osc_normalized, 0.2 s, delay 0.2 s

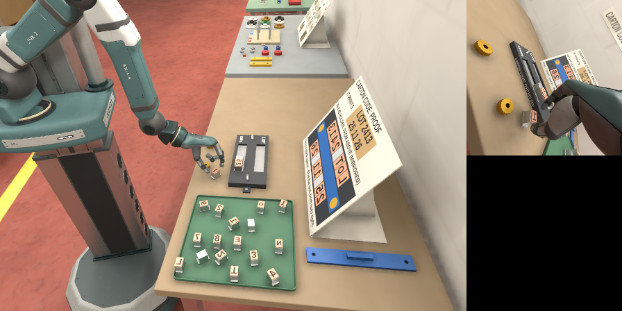R 171 498 48, 31 25 -92, -12 97 22, 20, tips 15 23 124, 15 71 125, 6 44 74. Base. Camera 885 461 671, -77 11 -63, 18 98 -5

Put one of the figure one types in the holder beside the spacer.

[-0.002, -0.003, -0.023, -0.064, -0.210, 0.195, 0.59, 0.000, 0.000, 0.000, 0.000, 0.000, 0.000, 0.000, 0.000, 0.000, 0.000, 0.000, 0.000]
